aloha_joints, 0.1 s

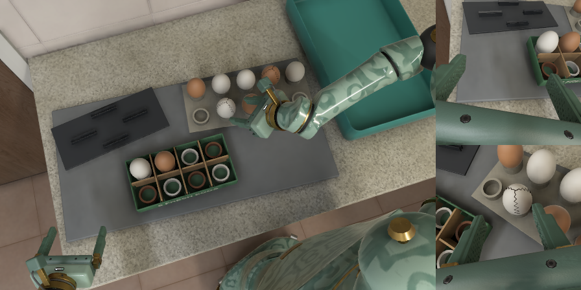R joints 91 41 -116 120 43 -64 -76, 485 -118 135, 67 25 -70, 35 -94 0, 58. L joints -15 66 9 114 -102 44 -40, 448 364 172, 69 -48 -54, -57 -82 0, 100. Torso joints 527. Base. Camera 188 166 1044, 27 -19 -94, -58 -81 0
[-0.257, 1.152, 0.157, 1.986, -1.783, 0.769, -0.691, 0.91, 1.590, 0.716, -2.026, 2.094, 0.755, -1.110, -1.320, 0.53, 0.527, 0.000, 0.000, 0.000]

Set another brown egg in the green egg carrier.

[-0.256, 1.153, 0.156, 1.986, -1.785, 0.769, -0.688, 0.91, 1.605, 0.884, -2.062, 2.149, 0.699, -1.031, -1.395, 0.53, 0.527, 0.000, 0.000, 0.000]
